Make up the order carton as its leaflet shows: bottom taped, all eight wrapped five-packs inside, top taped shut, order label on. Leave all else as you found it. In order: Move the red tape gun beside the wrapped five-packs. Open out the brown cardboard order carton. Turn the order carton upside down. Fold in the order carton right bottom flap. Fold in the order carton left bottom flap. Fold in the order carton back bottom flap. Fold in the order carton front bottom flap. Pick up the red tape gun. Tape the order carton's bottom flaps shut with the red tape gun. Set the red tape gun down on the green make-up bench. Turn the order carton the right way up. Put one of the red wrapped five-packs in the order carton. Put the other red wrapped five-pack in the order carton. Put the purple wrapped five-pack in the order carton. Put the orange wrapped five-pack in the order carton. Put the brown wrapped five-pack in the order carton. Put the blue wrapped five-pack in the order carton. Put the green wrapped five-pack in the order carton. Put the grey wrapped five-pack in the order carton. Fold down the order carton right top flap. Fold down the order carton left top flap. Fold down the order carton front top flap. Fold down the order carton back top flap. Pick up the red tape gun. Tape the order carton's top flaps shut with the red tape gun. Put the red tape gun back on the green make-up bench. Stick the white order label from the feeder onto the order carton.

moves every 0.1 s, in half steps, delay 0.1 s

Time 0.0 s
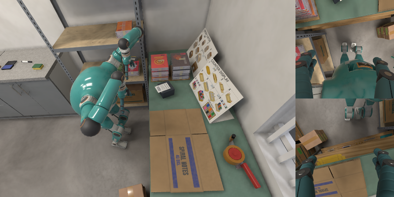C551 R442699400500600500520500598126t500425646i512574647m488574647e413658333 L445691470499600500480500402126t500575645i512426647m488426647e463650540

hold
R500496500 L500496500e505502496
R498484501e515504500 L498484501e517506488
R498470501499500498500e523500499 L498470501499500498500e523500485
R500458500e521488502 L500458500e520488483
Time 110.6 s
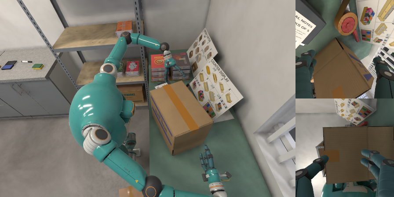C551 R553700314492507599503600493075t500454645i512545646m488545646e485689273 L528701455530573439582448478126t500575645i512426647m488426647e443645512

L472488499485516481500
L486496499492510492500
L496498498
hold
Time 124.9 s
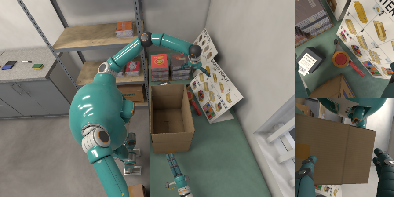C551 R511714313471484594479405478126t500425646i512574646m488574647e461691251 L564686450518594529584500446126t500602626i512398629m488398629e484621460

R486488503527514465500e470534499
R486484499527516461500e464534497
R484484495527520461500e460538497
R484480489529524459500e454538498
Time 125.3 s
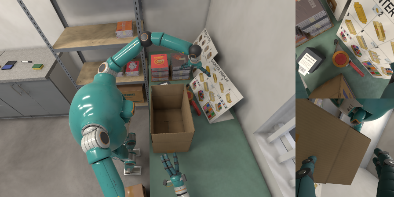C551 R508711313475473593453420464126t500425646i512574646m488574647e454698251 L564685450518594529584500446126t500602626i512398629m488398629e483620459

R481476479528528455500e450536498
R477478473526530451500e444536498
R475476465524534449500e440534498
R472474459522540449500e432532501
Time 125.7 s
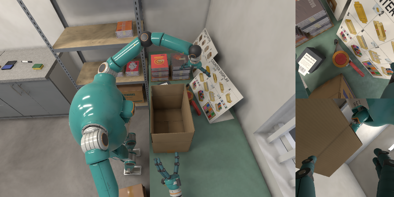C551 R504705308484460590419454465126t500425646i512574646m488574647e440707250 L564686450518594529584500446126t500602626i512398629m488398629e484621459

R470478451518544449500e426528501
R466482445512548450500e420524501
R460486439508552452500e412522503
R456484436504554452500e406516505
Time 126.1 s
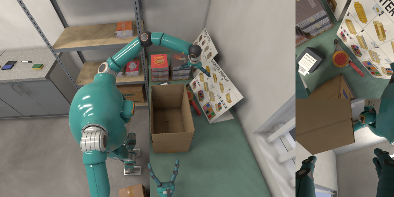C551 R498701299496454589401487489126t500425646i512574646m488574647e428711250 L564686450518594529584500446126t500602626i512398629m488398629e484621459

R449484432496556452500e404508508
R445482430490558452500e402500510
R443478430484558453500e402494514
R439478432478556457500e405488516
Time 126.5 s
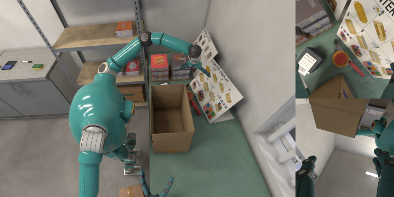C551 R488697284517454587408523530126t500425646i512574646m488574647e406713251 L564685450518594529584500446126t500602626i512398629m488398629e483620459

R436474434474554459500e407482517
R434470438470550459500e411476519
R434466444465548463500e415468519
R436462450463544465500e419464523
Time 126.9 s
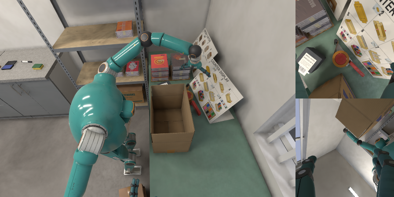C551 R473691268542464583443561555126t500425646i512574646m488574647e381707256 L564686450518594529584500446126t500602626i512398629m488398629e484621459

R436462456461540469500e427462523
R441462462459536473500e429460527
R445460468459534475500e437460526
R451460476459528479500e445458524
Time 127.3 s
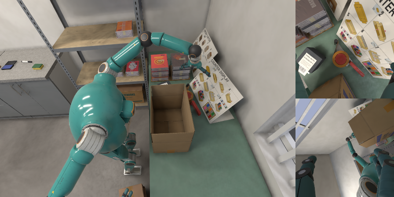C551 R461684259558476578472584547126t500425646i512574646m488574647e369700260 L564685450518594529584500446126t500602626i512398629m488398629e483620459

R455460482461524481500e453460522
R461464485463520483500e459462522
R466468487468518487500e465466521
R472472491472514491500e471470519
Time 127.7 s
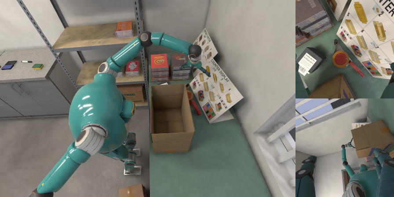C551 R452676255570489571492597523126t500425646i512574646m488574647e358691265 L564685450518594529584500446126t500602626i512398629m488398629e483620459

R478476495476510493500e477474515
R484482497480508495500e482480511
R488486496486506497500e488486508
R492490498492502496500e494492506
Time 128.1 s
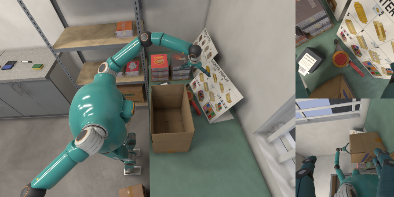C551 R447671253576499565498600504126t500425646i512574646m488574647e353685269 L564686450518594529584500446126t500602626i512398629m488398629e483620459

Re498496502
hold
hold
hold
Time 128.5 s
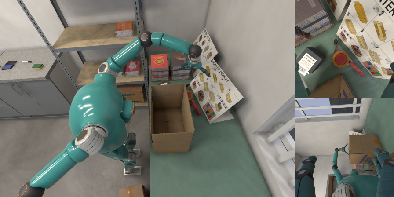C551 R446669253576500564500600500126t500425646i512574646m488574647e352684269 L564685450518594529584500446126t500602626i512398629m488398629e483620459

hold
hold
B500500502
B500500509
B501499521
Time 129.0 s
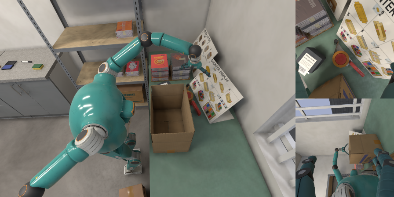C551 R446669253576500565500600500126t500425646i512574646m488574647e352684269 L563686451518594529584500447126t500602626i512398629m488398629e483621459

B502499535
B503499548
B504499558
B505499566
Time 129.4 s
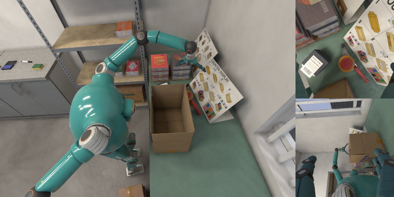C551 R459669257570500572500600500126t500425646i512574646m488574647e364684264 L556686465515594531589500455126t500602626i512398629m488398629e476620465

B505498571
B504498574
B504499575
B505499572
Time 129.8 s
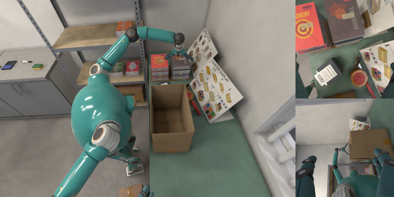C551 R485669269553500585500600500126t500425646i512574646m488574647e391684256 L537686493508594533597500475126t500602626i512398629m488398629e458620476

B505499567
B504499559
B503499550
R498500499 B502499538
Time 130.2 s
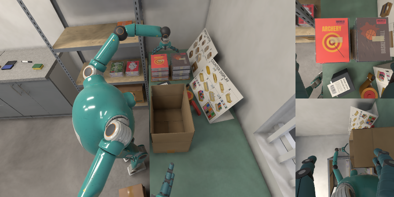C551 R508669286534500594500600500126t500425646i512574646m488574647e418684254 L513686516501594534600500495126t500602626i512398629m488398629e439620484

B501499525
B500499511
hold
hold
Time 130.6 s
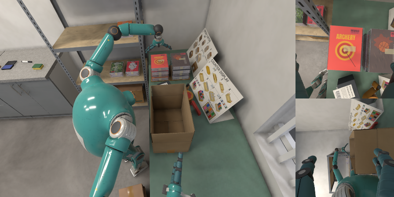C551 R515669294527500596500600500126t500425646i512574646m488574647e429684254 L502686524499594534600500503126t500602626i512398629m488398629e431620485

hold
hold
L498534518
L497568536
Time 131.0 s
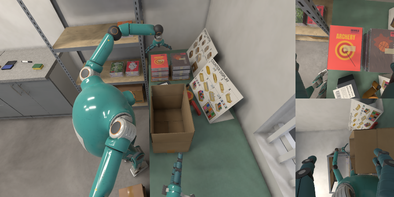C551 R515669294527500596500600500126t500425646i512574646m488574647e428684254 L502686523499594534600500503126t500602626i512398629m488398629e431621485

L496586545500502500500
L498576541
L497546524
L499514506
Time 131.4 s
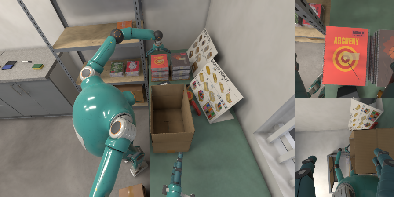C551 R515669294527500596500600500126t500425646i512574646m488574647e429684254 L501702531499594534600501502126t500602626i512398629m488398629e432629489

L500498500
L500500500
L499506502
L500530504
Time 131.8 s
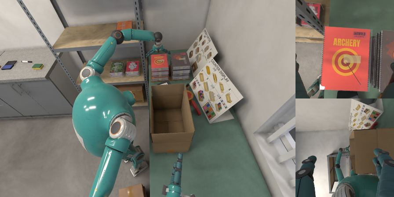C551 R515669294527500596500600500126t500425646i512574646m488574647e429684254 L501703532499594535600500502126t500602626i512398629m488398629e432630490

L502558508498502499500
L503566507
L501560506
L501550503
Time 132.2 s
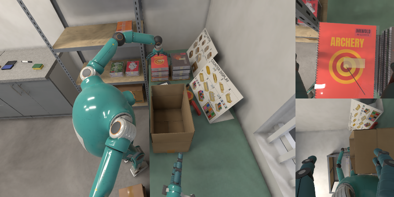C551 R515670294527500596500600500126t500425646i512574646m488574647e429684254 L501713534499594534600500501126t500602626i512398629m488398629e434636491

L500540500
L496522500
L488510500
L471502501
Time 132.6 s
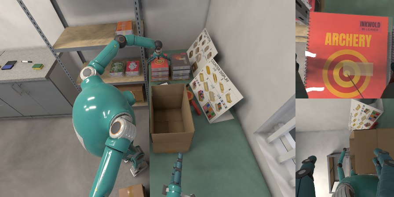C551 R515669294527500596500600500126t500425646i512574646m488574647e429684254 L501722534500594534600500501126t500602626i512398629m488398629e435640492

L454500502
L442500502
L446498499
L467498500t500499501e467492515
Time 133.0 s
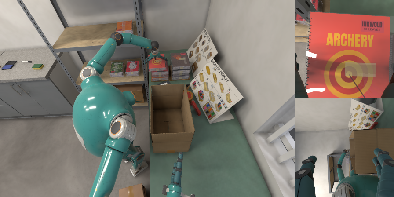C551 R515669294527500596500600500126t500425646i512574646m488574647e429684254 L492722534500594534600500501126t500603625i512398629m488398629e427635496

hold
Lt500498501
hold
L498498499501500498500t500499501i500505503m500505503
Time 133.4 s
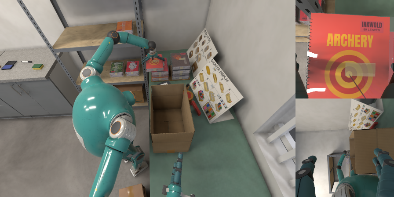C551 R515670294527500596500600500126t500425646i512574646m488574647e429684254 L488722534500594534600500501126t500603625i512398629m488398629e423634497

L493482500499500490500i500513508m500513508
L489464503497498479500m500513508
L486460500495498473500i500511507m500512508
L484470495495500471500i500509506m500511507
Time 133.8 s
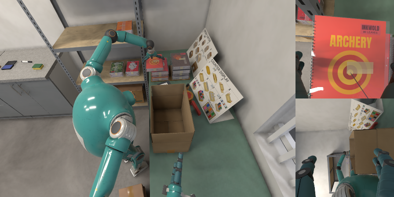C551 R515669294527500596500600500126t500425646i512574646m488574647e429684254 L487717534509594533599490502126t500602626i512409636m488409636e414630500

L484478492496502469500i500514509m500512509
L482486491497502467500t500500499i500513508m500512507
L479492492495502466500i500513506m500512506
L476498492494502468500i500513503m500515503
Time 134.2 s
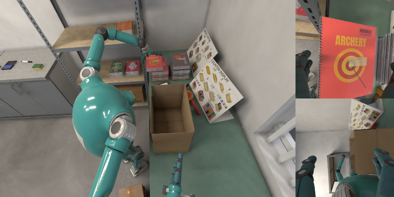C551 R515669294527500596500600500126t500425646i512574646m488574647e429684254 L484713532531590530594467502126t500602626i512422645m488422644e397629503

L477502495495502471500i500512501
L479506496495504473500i500513500m500512500
L479510499494504475500i500512500m500511500e438528508
L478512501493506477500i500512500m500511500e442530506
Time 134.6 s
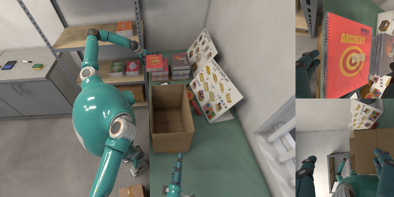C551 R515669294527500596500600500126t500425646i512574646m488574647e429684254 L479713530551582526585447501126t500601626i512438647m488437647e382633505

L480516502492506479500t500498502i500501500m500501500
L485514502494504480500t500489508i500507501m500506501
L486522500495504485500t500493507i500503500m500504500
L490516501497502486500t500491508m500504500
